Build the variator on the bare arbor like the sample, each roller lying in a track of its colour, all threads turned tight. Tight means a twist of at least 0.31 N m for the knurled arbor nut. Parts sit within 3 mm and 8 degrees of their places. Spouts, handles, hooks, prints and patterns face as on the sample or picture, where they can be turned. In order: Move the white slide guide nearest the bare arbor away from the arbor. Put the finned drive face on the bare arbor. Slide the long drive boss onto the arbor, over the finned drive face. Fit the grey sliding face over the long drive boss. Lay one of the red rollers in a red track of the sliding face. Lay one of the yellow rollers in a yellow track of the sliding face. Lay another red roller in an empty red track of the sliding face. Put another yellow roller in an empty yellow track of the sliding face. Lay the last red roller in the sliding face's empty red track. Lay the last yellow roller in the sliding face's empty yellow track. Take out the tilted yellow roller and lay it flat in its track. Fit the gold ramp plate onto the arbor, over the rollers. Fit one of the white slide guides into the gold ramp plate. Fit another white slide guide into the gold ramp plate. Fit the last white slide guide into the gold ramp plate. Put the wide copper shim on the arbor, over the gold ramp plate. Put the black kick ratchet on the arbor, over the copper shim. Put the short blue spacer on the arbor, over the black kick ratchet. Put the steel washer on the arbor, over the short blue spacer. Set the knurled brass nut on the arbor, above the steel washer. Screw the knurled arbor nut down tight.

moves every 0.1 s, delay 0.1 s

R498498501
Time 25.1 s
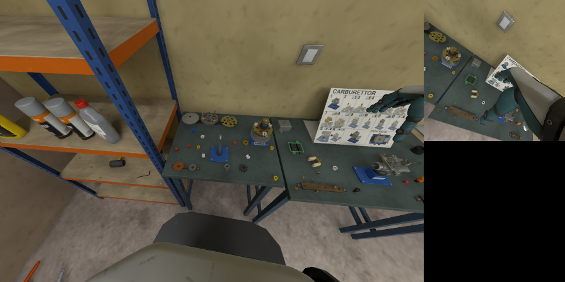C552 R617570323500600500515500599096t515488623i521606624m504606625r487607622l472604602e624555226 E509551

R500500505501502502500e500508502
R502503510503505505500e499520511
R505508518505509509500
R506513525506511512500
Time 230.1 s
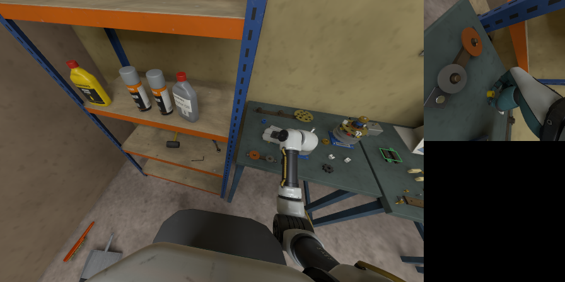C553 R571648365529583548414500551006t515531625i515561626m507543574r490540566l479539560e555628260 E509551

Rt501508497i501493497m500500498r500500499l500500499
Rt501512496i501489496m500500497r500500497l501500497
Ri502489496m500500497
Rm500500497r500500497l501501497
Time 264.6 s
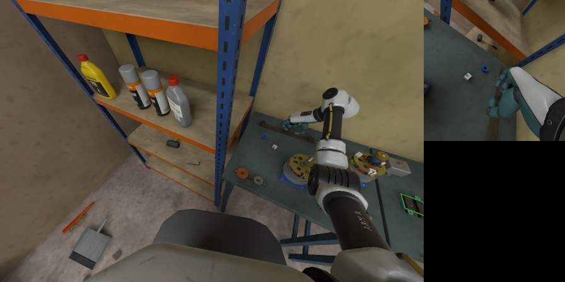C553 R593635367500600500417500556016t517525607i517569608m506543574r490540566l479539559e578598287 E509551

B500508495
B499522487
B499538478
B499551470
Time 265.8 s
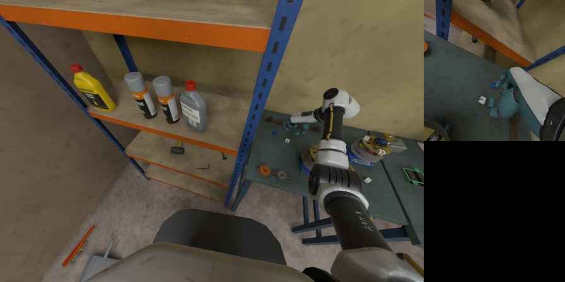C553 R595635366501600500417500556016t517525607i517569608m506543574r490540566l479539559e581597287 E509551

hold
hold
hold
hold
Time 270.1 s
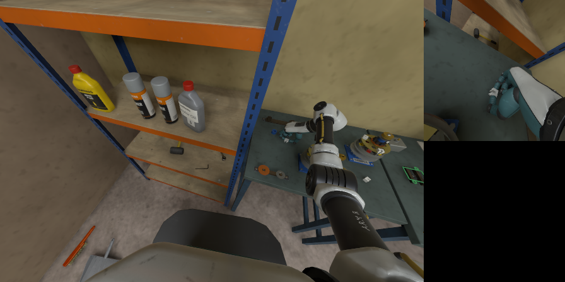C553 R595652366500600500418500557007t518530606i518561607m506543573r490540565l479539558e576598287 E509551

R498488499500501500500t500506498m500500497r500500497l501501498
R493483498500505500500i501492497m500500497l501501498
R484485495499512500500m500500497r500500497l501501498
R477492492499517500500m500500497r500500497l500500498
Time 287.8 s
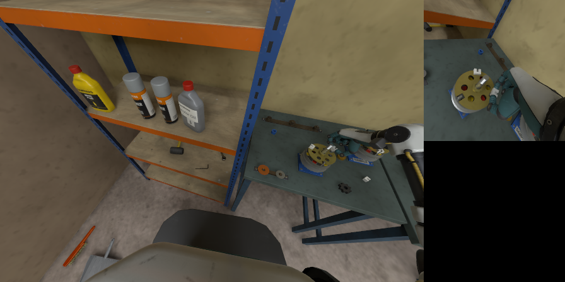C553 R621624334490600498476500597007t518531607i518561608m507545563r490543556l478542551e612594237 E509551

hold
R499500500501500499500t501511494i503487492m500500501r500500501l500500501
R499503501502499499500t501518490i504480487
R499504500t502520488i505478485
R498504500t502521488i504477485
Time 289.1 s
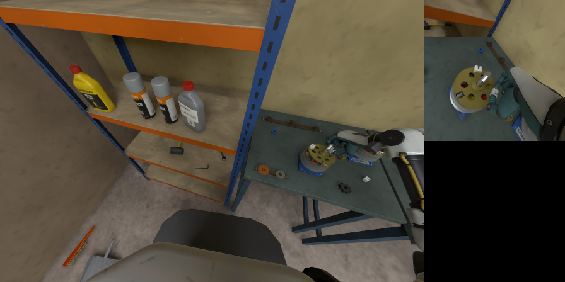C553 R622627334491600500476498597006t519531607i518560609m507545563r490543556l478542551e611596236 E509551

hold
hold
R499504500500498499500
R498507500500497498500
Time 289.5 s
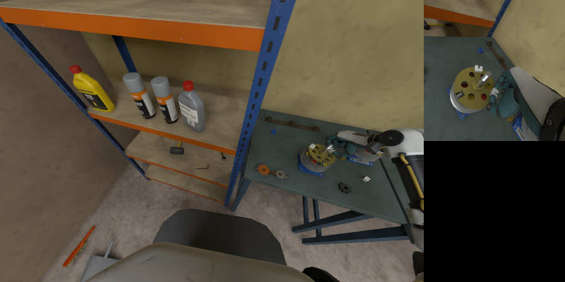C553 R622628334491600500476498597006t519531607i518560609m507545563r490543556l478542551e611596236 E509551

R498509500
R499506500t501520490i505478484
R499505500499499500500
hold
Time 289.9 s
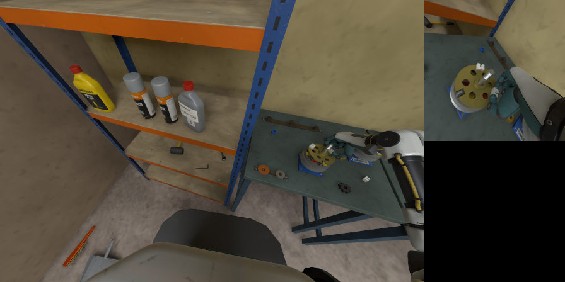C553 R622629335493600500473498596005t519533605i518560608m507545563r490543556l478542551e610597237 E509551

R499502500
R499499500
R499498500
hold
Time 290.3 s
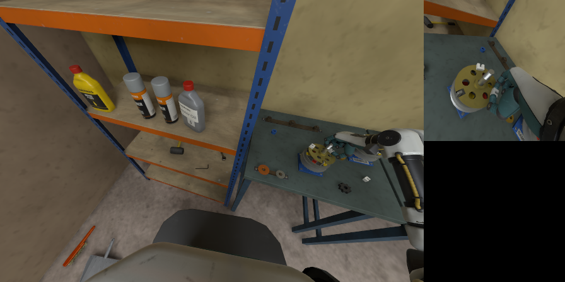C553 R622629334493600499473499596005t519533606i518560608m507545563r490543556l478542551e610597238 E509551

hold
Rt500510495i502488493
R499499500499500501500t500500499i500499500
Rt500498500i500502500
R499498500t500495501i500504500
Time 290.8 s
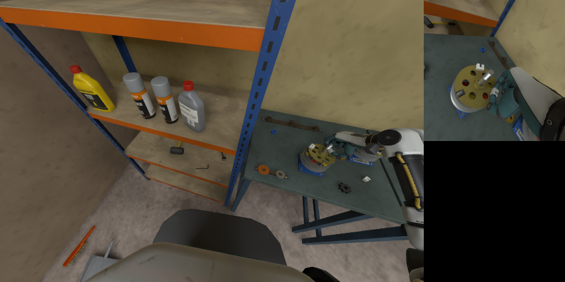C553 R622629334492600499473499596006t519532606i518561609m507545563r490543556l478542551e610597238 E509551

R499493500500500501500t499492501i499508499m500499503r500499502l500499501
R500487500t498492502i499508499m500499506r500496504l500498505
R500483499t499498500i499507499r500499505l500499504
R499483499i500501500m500500506r500499503l501498504
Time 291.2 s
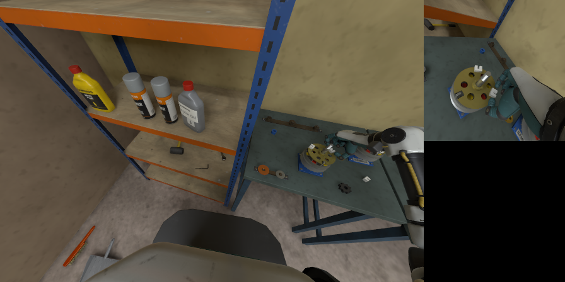C553 R622627334491600499473499596018t518523607i517569608m507544567r490541559l478540553e610596238 E509551

R499488499m500500506r500501505l501499504
Ri500498500l501499504
hold
Rm500500501r500500502l500500502
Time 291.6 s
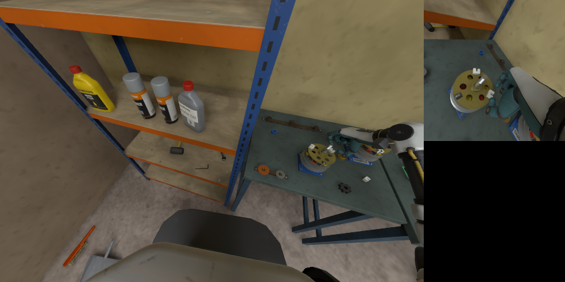C553 R622623334491600499473499596016t518525607i517569608m507544573r490541564l479539558e612594238 E509551

hold
R501496500500502500500t499499500i500501500r500499501
R506493501500506500500r500499501
R516495503499513500500
R527505504499520499500
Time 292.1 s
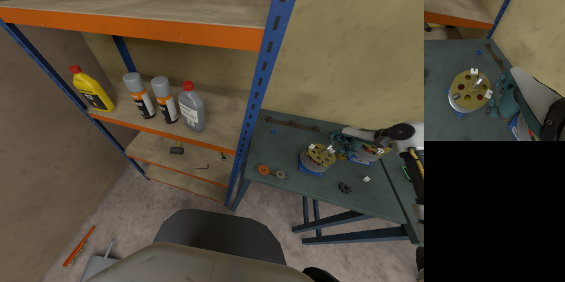C553 R624622335491600499477499597017t517525607i517569608m507544574r490540566l479539560e612594238 E509551

R534515504500526499500
R535522503500528499500
R530521501500524500500
R523517500500517500500
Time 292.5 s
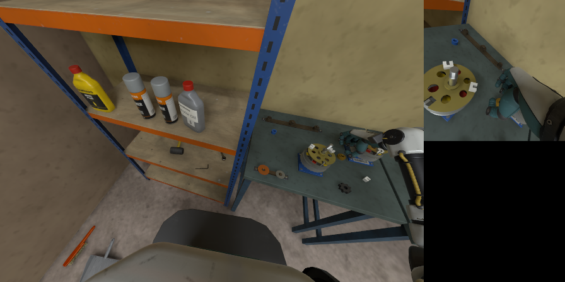C553 R636628336491600501510500600017t517524607i517569608m507544574r490540566l479539560e610596239 E509551

R514509500500510499500
R506503500
R501499500
hold
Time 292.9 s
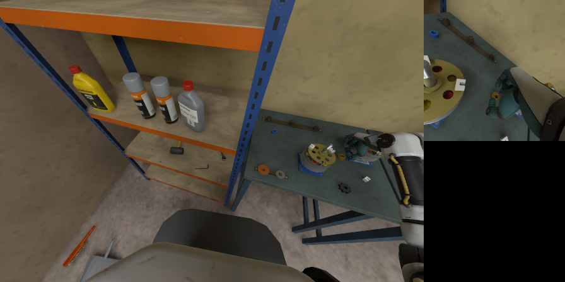C553 R642632337491600502522500598017t517524607i517569608m507544574r490540566l479539560e609599240 E509551

hold
B499504496
B498516484
B497532468
B496544455
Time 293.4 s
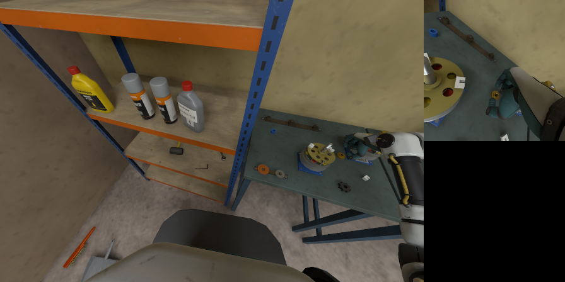C553 R641633337491600502522500598017t517524607i517569608m507544574r490540566l479539560e606599240 E509551

B495548453
B495542459
B497528472
hold
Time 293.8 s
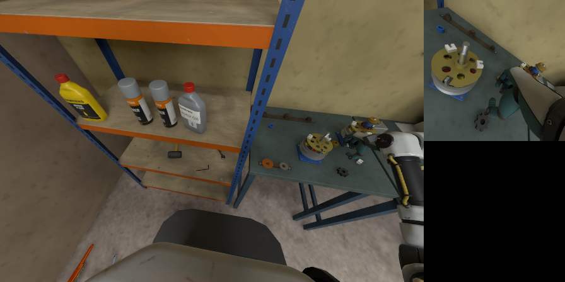C553 R642631337493600502521499598017t517524607i517569608m507544574r490540566l479539560e611599240 E509551

hold
hold
hold
hold
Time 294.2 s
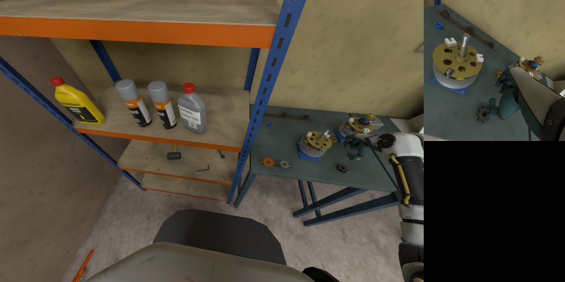C553 R642633336491600502522500598017t517524607i517569608m507544574r490540566l479539560e608599240 E509551

hold
hold
hold
hold
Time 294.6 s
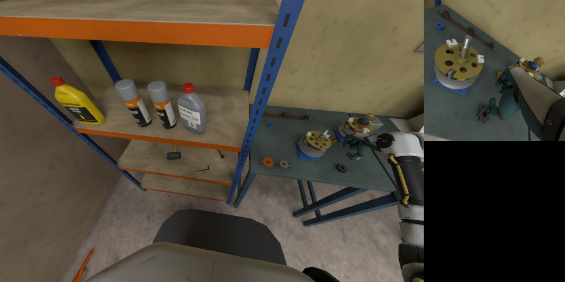C553 R642632337492600502522500598017t517524607i517569608m507544574r490540566l479539560e609599240 E509551

hold
hold
hold
E488499
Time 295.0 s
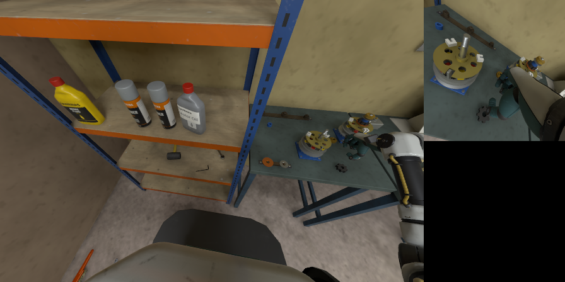C553 R642632337492600502522500598017t517524607i517569608m507544574r490540566l479539560e608599240 E509551

E462495
E428491
E397487
E380486
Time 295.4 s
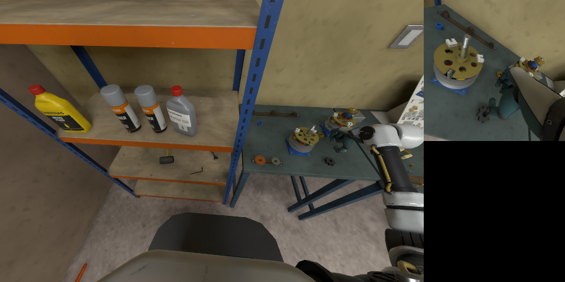C552 R628632353492600501510500600017t517524607i517569608m507544574r490540566l479539560e607599253 E502550

E382486
E404489
E439492
hold
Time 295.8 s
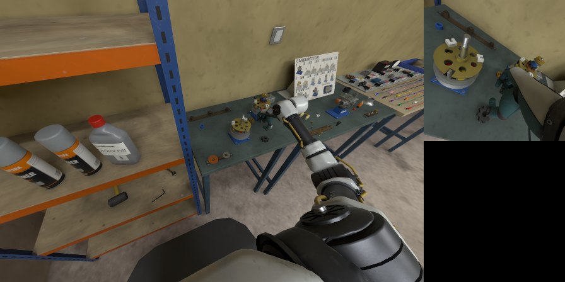C549 R558634399492600497463500593017t517524607i517569608m507544574r490540566l479539560e585600300 E475547

hold
hold
hold
hold
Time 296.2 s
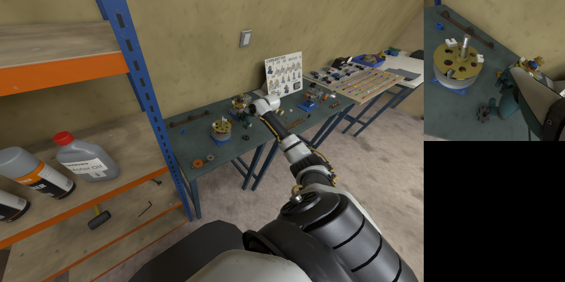C548 R540634404492600496453500588017t517524607i517569608m507544574r490540566l479539560e577600309 E469546

hold
R503494502500503500500
R507491506500506500500
R514490514500512499500
R520493521499518499500
R526500527499524499500
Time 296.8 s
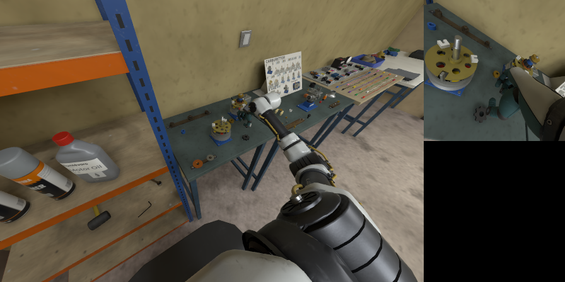C548 R542632407492600497460500592017t517524607i517569608m507544574r490540566l479539560e576600310 E469546

R530507530500527500500
R531515530500529500500
R529521527501529500500
R523524520501527499500
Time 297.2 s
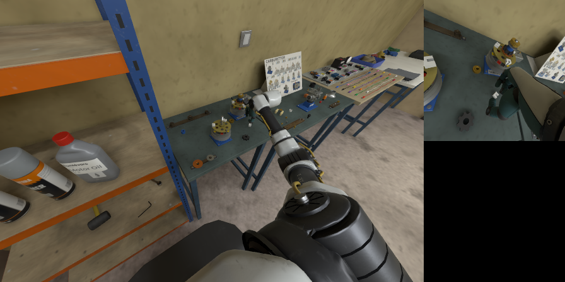C548 R553634418491600498492501600017t517524607i517569608m507544574r490540566l479539560e567601316 E469546

R517525514501523499500
R510521508501516499500
R504517503501509499500
R501509500
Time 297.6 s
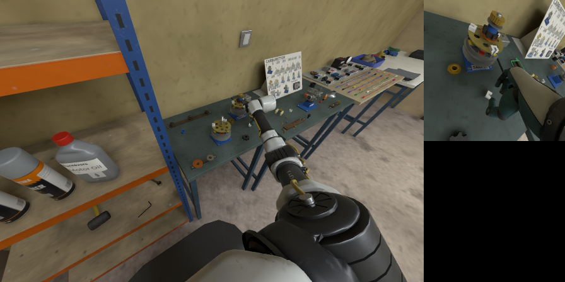C548 R560644425491600501522501598017t517524607i517569608m507544574r490540566l479539560e557602320 E469546

hold
hold
hold
hold
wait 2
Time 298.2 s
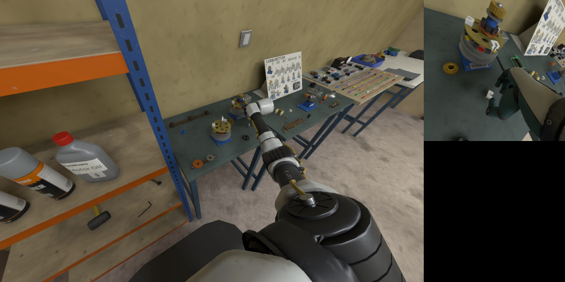C548 R561647426492600502525500597017t517524607i517569608m507544574r490540566l479539560e555602320 E469546

hold
R500497497
hold
R500497498
hold
R499499499
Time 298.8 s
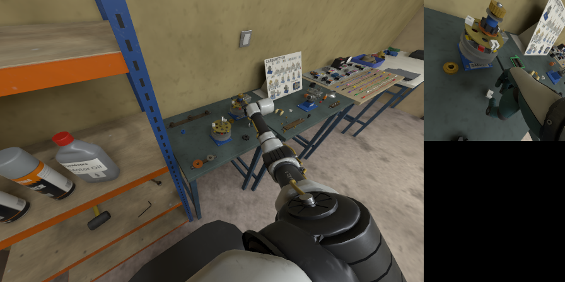C548 R561647426492600502525500597017t517524607i517569608m507544574r490540566l479539560e556603320 E469546

R499505499
R499511499501499500500
R499514499
R499514499
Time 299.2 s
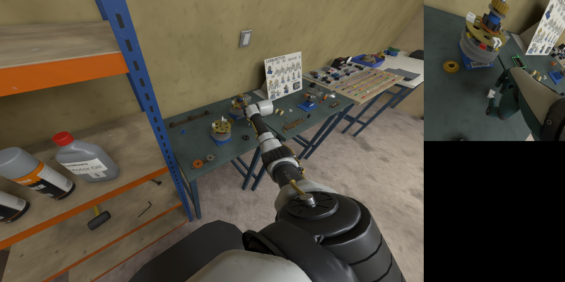C548 R561650426492600503524500597017t517524607i517569608m507544574r490540566l479539560e555603320 E469546

R499508499500500500500
hold
hold
hold
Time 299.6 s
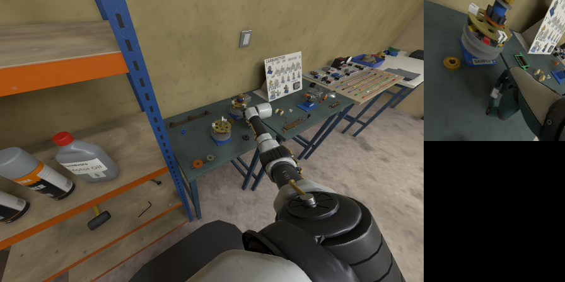C548 R561653426492600502524500597017t517524607i517569608m507544574r490540566l479539560e553603320 E469546

Rt501505500i501495500
hold
Ri500495500
Ri500495500
Rt500501500i500495500
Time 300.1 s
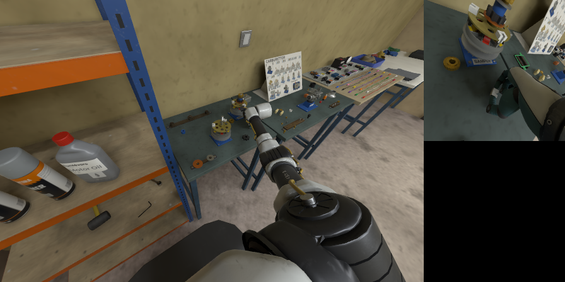C548 R561653426492600502524500597010t518529607i518564608m507544574r490540566l479539560e553603320 E469546

Rt500502500i501495500
Rt500499500i500499500
Rt500501499i500498499r500500499l500500499
Rt500504497i501496497m500500497r500500497l501500497
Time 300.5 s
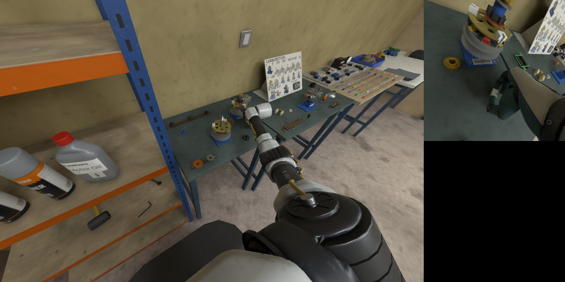C548 R561653426492600502524500597008t518529607i518561608m507544574r490540566l479539560e553603320 E469546

Rt500507497i501494497
R499495498m500500497r500500497
R499489498t500506498i501492497m500500497r500500497l501500497
R496480496500502500500m500500497
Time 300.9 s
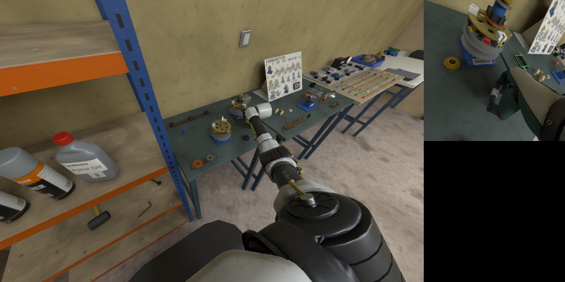C548 R560653426492600502524500597006t518531606i518561608m507544571r490540563l479539557e553603320 E469546

R491472493500505499500m500500497r500500497
R481466488499510498500m500500497r500500497l500500498
R470463482498515496500
R460462475498519496500m500500497r499501498l500501498
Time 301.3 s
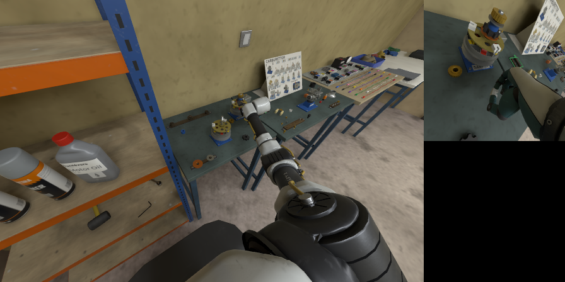C548 R556643424493600503532500595006t518531607i518561608m507544567r491540559l479539554e554604319 E469546

R455463469499521496500
R454465465500522497500
R454469462501523499500m500501498r500501498l500501499
R454473459502523501500
